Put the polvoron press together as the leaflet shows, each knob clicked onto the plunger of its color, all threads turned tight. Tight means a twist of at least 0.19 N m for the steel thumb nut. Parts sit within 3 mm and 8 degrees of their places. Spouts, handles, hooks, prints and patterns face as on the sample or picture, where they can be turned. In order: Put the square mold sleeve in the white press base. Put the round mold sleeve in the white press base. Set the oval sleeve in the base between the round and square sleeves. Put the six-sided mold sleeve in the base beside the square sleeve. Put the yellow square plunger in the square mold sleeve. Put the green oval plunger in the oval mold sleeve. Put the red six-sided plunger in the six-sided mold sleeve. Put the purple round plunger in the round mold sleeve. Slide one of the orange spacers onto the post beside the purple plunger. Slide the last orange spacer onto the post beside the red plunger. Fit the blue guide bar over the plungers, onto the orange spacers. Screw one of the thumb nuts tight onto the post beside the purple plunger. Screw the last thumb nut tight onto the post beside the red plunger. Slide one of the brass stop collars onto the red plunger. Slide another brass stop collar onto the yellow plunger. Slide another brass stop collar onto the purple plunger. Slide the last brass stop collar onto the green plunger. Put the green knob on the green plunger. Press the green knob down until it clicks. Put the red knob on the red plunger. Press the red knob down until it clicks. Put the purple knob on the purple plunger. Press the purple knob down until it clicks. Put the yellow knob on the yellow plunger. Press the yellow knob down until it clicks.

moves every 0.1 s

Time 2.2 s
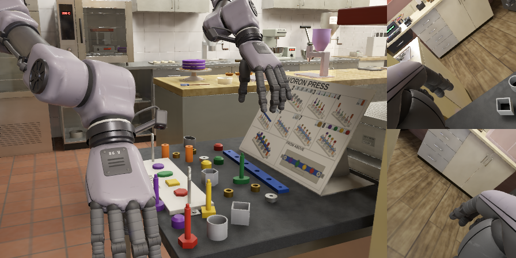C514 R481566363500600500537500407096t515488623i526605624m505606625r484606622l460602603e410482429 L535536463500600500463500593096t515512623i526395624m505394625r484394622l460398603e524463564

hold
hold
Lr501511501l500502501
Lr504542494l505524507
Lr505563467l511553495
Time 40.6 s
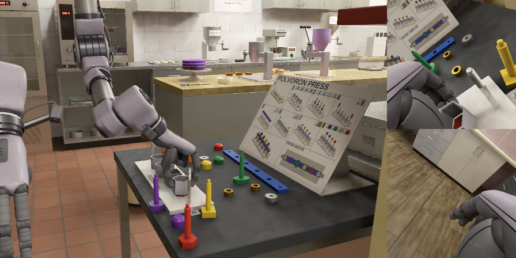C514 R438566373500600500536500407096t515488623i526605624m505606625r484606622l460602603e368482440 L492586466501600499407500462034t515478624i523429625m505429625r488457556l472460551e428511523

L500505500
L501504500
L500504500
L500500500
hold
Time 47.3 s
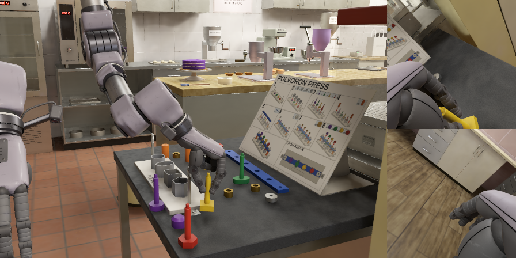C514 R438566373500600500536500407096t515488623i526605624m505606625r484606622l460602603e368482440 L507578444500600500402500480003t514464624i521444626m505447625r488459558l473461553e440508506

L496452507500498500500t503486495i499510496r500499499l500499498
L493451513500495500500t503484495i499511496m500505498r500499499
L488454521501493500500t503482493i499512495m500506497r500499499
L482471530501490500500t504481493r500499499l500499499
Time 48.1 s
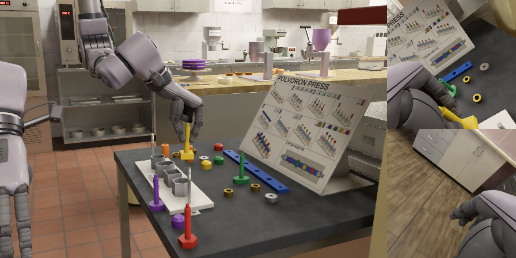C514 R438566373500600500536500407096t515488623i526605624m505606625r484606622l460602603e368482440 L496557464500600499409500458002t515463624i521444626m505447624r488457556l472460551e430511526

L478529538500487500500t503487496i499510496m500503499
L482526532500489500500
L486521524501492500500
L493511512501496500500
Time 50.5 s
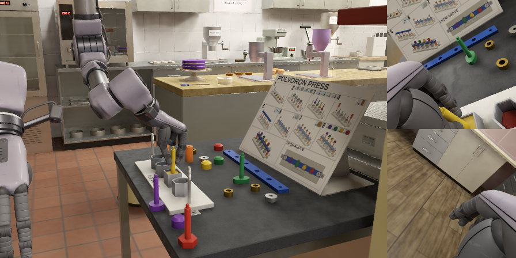C514 R438566373500600500536500407096t515488623i526605624m505606625r484606622l460602603e368482440 L486577481501600500419501442003t515463624i521444626m505447625r488457556l472460551e424510534

L500505500
L500505500
L500505500
L500505500
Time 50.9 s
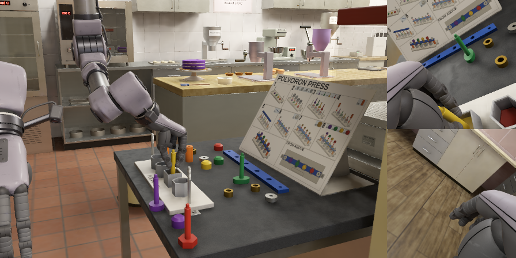C514 R438566373500600500536500407096t515488623i526605624m505606625r484606622l460602603e368482440 L487579481501600500419501442003t514464624i521444626m505447625r488457556l472460551e424510534

hold
L500499500t503484495i499511496m500503499
L499499501
L500500501
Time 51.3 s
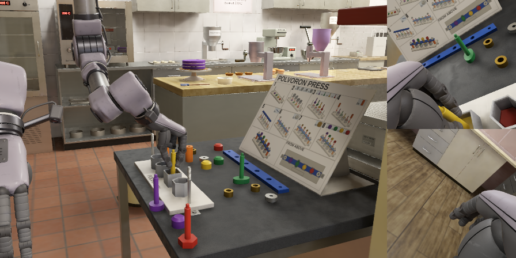C514 R438566373500600500536500407096t515488623i526605624m505606625r484606622l460602603e368482440 L486579481501600500419501442002t514463624i521444626m505447625r488457556l472460551e424510534

Li499513495
hold
hold
Lt502490497i499508497m500502499
L500499500t501498500i500502500m500501500
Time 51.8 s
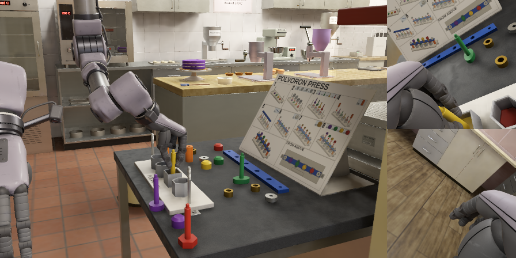C514 R438566373500600500536500407096t515488623i526605624m505606625r484606622l460602603e368482440 L487579481501600500419501442003t514463624i521444626m505447625r488457556l472460551e424510534

Lt500501500i500499500m500499500
hold
Lt500500499i500499499m500499499
Lt500501500m500498500
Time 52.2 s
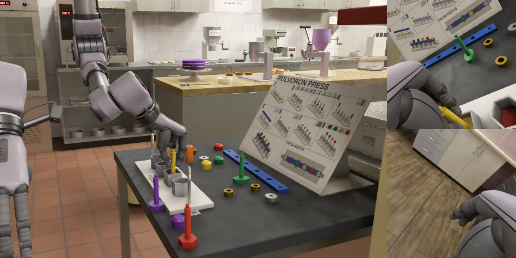C514 R438566373500600500536500407096t515488623i526605624m505606625r484606622l460602603e368482440 L486578481501600500419501442006t515465624i521442626m505446625r488457556l472460551e424510534

Lt500503500i500496500m500495500
Lt500508500i501491500m500489501r500501504l500501503
Lt500510500i501490500m500488500r500502506l500501504
L500499500t500511500i501490499m500488500r500503507l500501504
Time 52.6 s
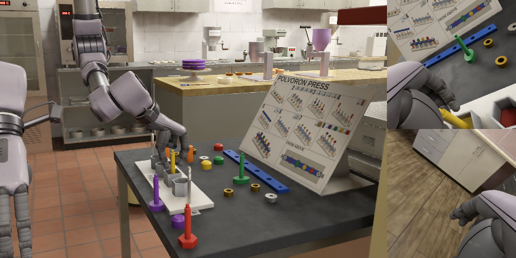C514 R438566373500600500536500407096t515488623i526605624m505606625r484606622l460602603e368482440 L487578481501600500419501442025t514474624i522433626m505434625r488459561l472461554e424510534

L499497500t500509500i501492500m500491500r500501505l500501505
L499494500t501505500r500500504
L500484500l500501503
L501474500l500501502
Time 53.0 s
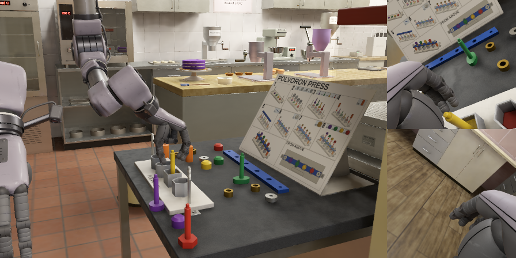C514 R438566373500600500536500407096t515488623i526605624m505606625r484606622l460602603e368482440 L486573481501600500419501442039t515480624i523426626m505427625r489460565l473462558e423510535

L503471501
L507473502500502500500
L521482504500506500500t500499500
L535492507500509500500
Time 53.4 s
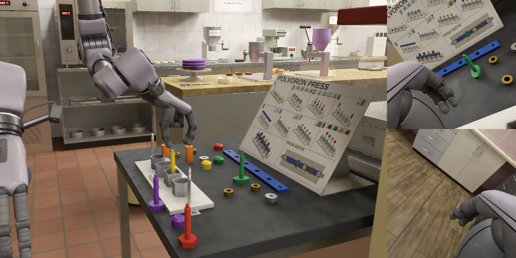C514 R438566372500600500536500407096t515488623i526605624m505606625r484606622l460602603e368482440 L492564482501600500416501446038t515480624i523426626m505427625r489460566l473463559e427510538

L546498509500511500500
L549500510500513500500
L550500510500514500500
L552500511500514500500
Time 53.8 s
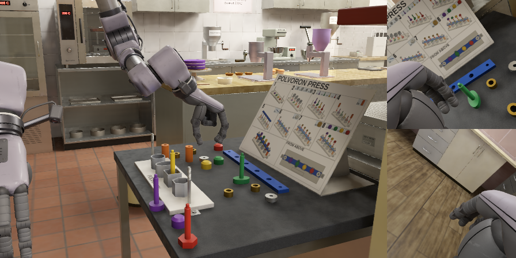C514 R438566373500600500536500407096t515488623i526605624m505606625r484606622l460602603e368482440 L513564487500600500407500464038t515480624i523426626m505427625r489460566l473463559e446505547

L551502511500513500500
L547506510500512500500
L536512507500510500500
L521516504500506500500
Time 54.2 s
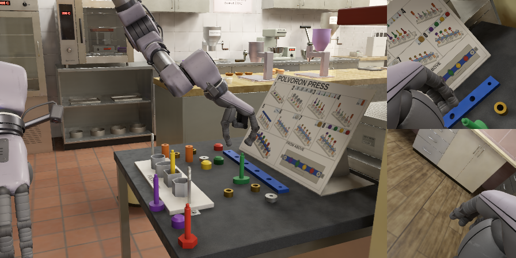C514 R438566373500600500536500407096t515488623i526605624m505606625r484606622l460602603e368482440 L530567490500600500403500478038t515480624i523426626m505427625r489460566l473462559e461498551

L508512502
L502505501
hold
hold
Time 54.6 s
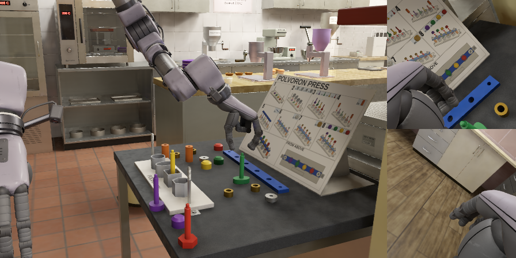C514 R438566373500600500536500407096t515488623i526605624m505606625r484606622l460602603e368482440 L532570491500600500402500480038t515480624i523426626m505427625r489460566l473462559e461498550

L499510499t500499500i500503500m500502500
L500520499t500496500i499506500m500505500
L499523499t500496500i499506500
L500520500t500496500i499506500m500505500
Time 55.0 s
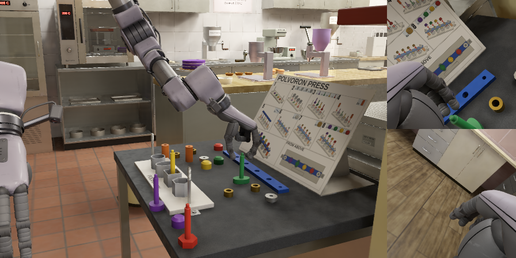C514 R438566372500600500536500407096t515488623i526605624m505606625r484606622l460602603e368482440 L532576490500600500402500480030t515477624i522431626m505431625r489460566l473462559e459500546

L501517501t500496500i499506500m500505500
L500515500i499506500m500505500
L500511500t500496500i499507500m500505500
L500508500t500496500i499507499m500505500
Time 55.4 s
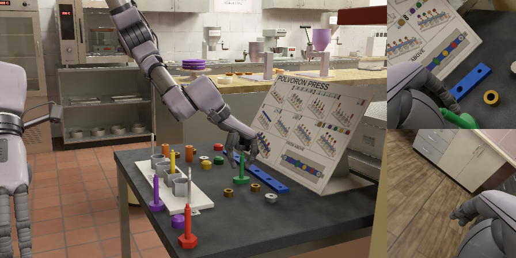C514 R438566373500600500536500407096t515488623i526605624m505606625r484606622l460602603e368482440 L532583491500600500402500480018t516472624i522440626m505437625r489460566l473462559e457502542

Lt499496500i499507499m500505500
Lt499496500i499506500m500505500
Lt500496500m500505500
Lt500495500i500504500m500505500
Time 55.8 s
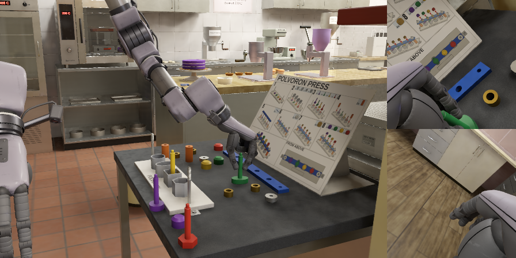C514 R438566373500600500536500407096t515488623i526605624m505606625r484606622l460602603e368482440 L532584490500600500402500480008t515468625i521446626m505444625r489460566l473462559e457502541

Lt501500500i500501499m500505500
Lt500498500i500503499m500501500
Lt501491497i499506498m500502498r500500499l500500499
Lt502482494i499510496m500505496r500500497l500500497
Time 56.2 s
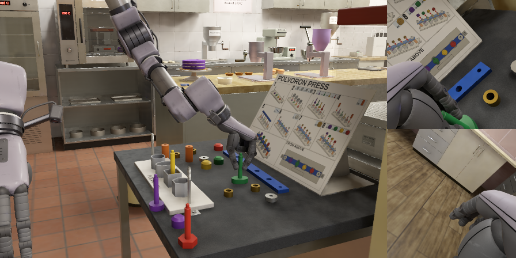C514 R438566373500600500536500407096t515488623i526605624m505606625r484606622l460602603e368482440 L532584490500600500402500480005t515467624i521447626m505447625r489460565l473462559e457502541

Lt502479492i499512495m500508495
Lt502484495i499510496m500506497r500500497l500500497
L499498500t502487496i499509497m500504498r500500497l500500498
L496488500l500500498
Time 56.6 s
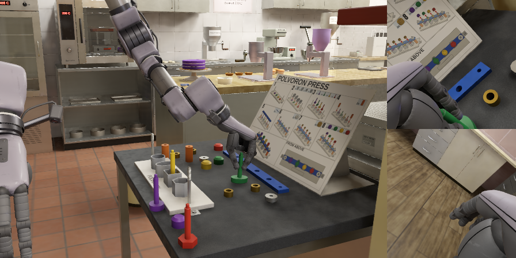C514 R438566373500600500536500407096t515488623i526605624m505606625r484606622l460602603e368482440 L532583490500600500402500480003t514465624i521447626m505447624r489459561l473462556e457502541

L491477501500499500500r500500497l500500498
L480472503500497500500l500499498
L468473504500494500500t502485495i499510496m500506497r500499497l500499498
L455481505500493500500t502483494i499511495l500499498
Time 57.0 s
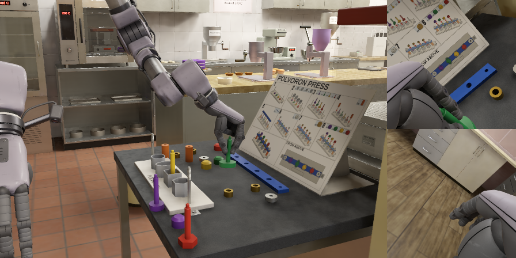C514 R438566373500600500536500407096t515488623i526605624m505606625r484606622l460602603e368482440 L522572492501600500403500474003t514465624i521447626m505447624r488459558l473462553e455501550

L449489505500492500500t503481493i499512495m500507496r500499498
L444495506500491501500r500499499l500499499
L444498506500490501500r500499499
L445500506500491501500m500507497r500499499l500499499
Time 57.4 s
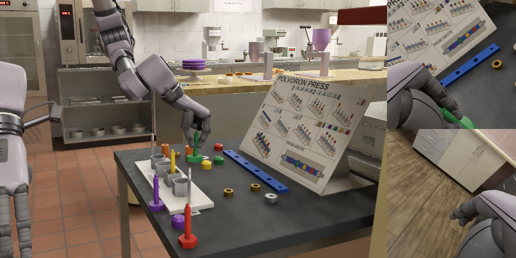C514 R438566373500600500536500407096t515488623i526605624m505606625r484606622l460602603e368482440 L502569494500600500407500463003t515465624i521447626m505447624r488458556l472461551e438504555

L446501506500491500500
L455501506500493500500
L465501504500494501500
L481500502
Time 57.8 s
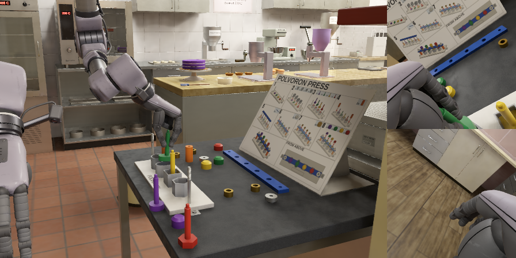C514 R438566373500600500536500407096t515488623i526605624m505606625r484606622l460602603e368482440 L481570496500600500412500452003t515465624i521447626m505447624r488457555l472460551e420505554

Lt502488496i499509496m500504498
L500500500
hold
L500501500500500499500
